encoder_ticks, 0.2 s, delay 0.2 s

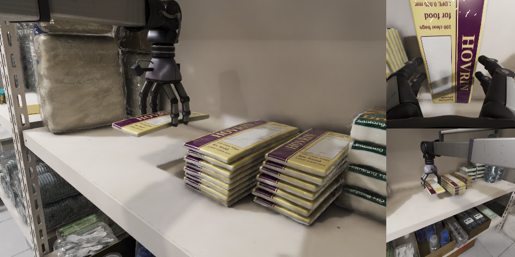R joints -16 213 203 0 -90 -75, 913 240 117, 0 0 -100, -1 100 0, 107, tips 18 -62 147, 18 62 147, -18 61 147, -18 -62 147. Torso joints 883. Camera 460 -312 297, 69 67 -29, 70 -71 2
1871,213,203,2047,1023,1192,107,18,-62,147,18,62,147,-18,61,147,-18,-62,147,883

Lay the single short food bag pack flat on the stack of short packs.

1871,213,203,2047,1023,1192,93,18,-56,147,18,54,148,-18,53,148,-18,-54,148,908
